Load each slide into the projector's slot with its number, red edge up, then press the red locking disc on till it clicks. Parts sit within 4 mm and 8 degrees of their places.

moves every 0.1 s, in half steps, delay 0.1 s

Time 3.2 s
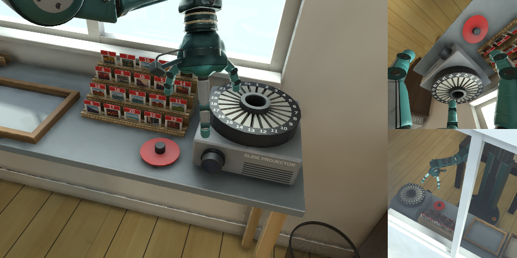C539 R513590381512598515493486599148t500416653i573542653m427542653e457529344

R404504509509466485500
R398504510507462487500
R394504510505460492500
R390506508504460494500
R390508504502460498500
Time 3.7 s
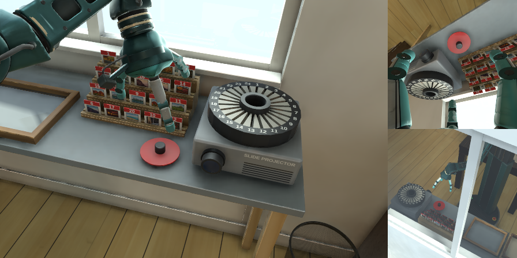C539 R489591384517595527462481591148t500416653i573542653m427542653e435546332

R390510498500458500500
R391510494498458500500
R393510486500460500500
R392512480502460500500
R394516472504458500500
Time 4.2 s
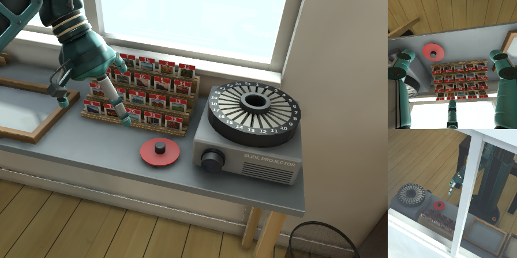C539 R460593384508595531432483571148t500416653i573542653m427542653e420552319

R397516468506458500500
R403518461508460499500
R404520457508460499500
R406522453508462501500
R412520453510462501500
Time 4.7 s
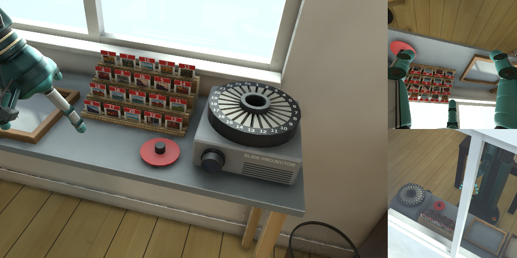C539 R433597375498593537411481541148t500416653i573542653m427542653e413554297

R431516459508470501500
R454512471504478502500
R477506488502488504500
R492504497
hold
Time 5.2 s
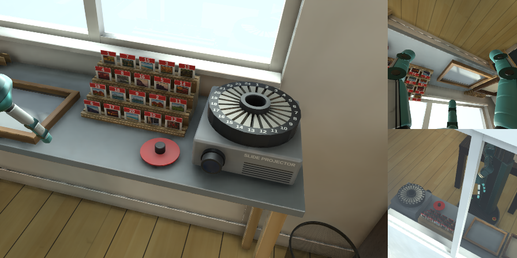C539 R417601367488591540404479518148t500416653i573542653m427542653e416552282

hold
hold
B507500491
B520500475
B535499457
